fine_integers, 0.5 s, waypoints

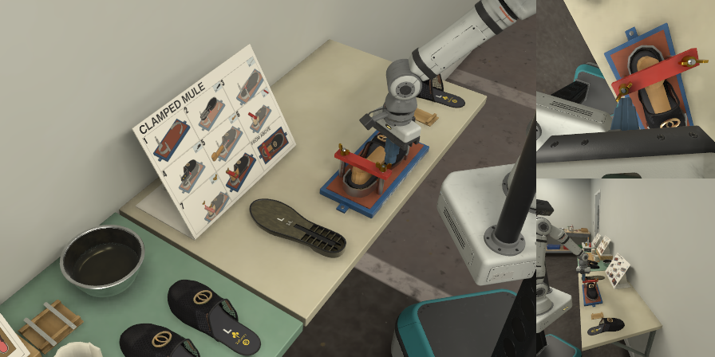R 146 356 124, 0 0 -100, 91 42 0, 0. Base. Camera -956 851 1156, 72 -13 -68, -18 -98 0
14581,35614,12362,-16922,-26450,-60,0,0,0,0

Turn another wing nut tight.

11858,38508,12347,-16925,-26469,13,0,-1,2,0
